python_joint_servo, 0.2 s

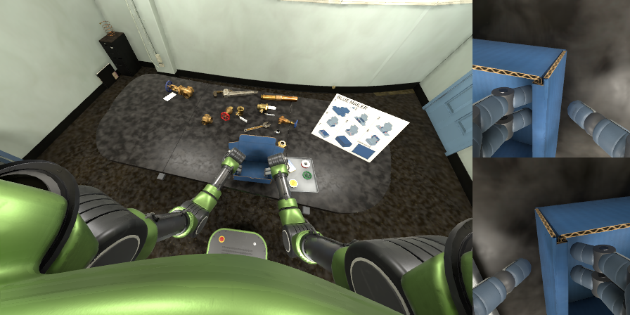R joints -11 6 82 -27 -85 -75, 521 -155 792, 14 24 -96, -3 97 24, 35, tips 0 -27 145, 12 25 146, -12 25 146. L joints -22 9 77 -27 -89 -65, 522 73 792, 14 -25 -96, 4 97 -24, 29, tips 0 24 145, 12 -22 146, -12 -22 146. Torso joints 706. Base. Camera 100 8 1695, 50 6 -87, 13 -99 0
right.servo_j([-0.196, 0.097, 1.426, -0.474, -1.487, -1.308])
right.gripper.move(0.035)
right.move_thumb(0.000, -0.027, 0.145)
right.move_index(0.012, 0.025, 0.146)
right.move_middle(-0.012, 0.025, 0.146)
left.servo_j([-0.377, 0.165, 1.339, -0.467, -1.550, -1.143])
left.gripper.move(0.029)
left.move_thumb(0.000, 0.024, 0.145)
left.move_index(0.012, -0.022, 0.146)
left.move_middle(-0.012, -0.022, 0.146)
torso.move(0.706)
base.move(0.000, 0.000, 0.000)

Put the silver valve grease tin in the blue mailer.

right.gripper.move(0.037)
right.move_thumb(0.000, -0.027, 0.146)
right.move_index(0.012, 0.027, 0.146)
right.move_middle(-0.012, 0.026, 0.146)
left.servo_j([-0.377, 0.166, 1.338, -0.468, -1.550, -1.143])
left.gripper.move(0.030)
left.move_thumb(0.000, 0.024, 0.146)
left.move_index(0.012, -0.023, 0.146)
left.move_middle(-0.012, -0.023, 0.146)
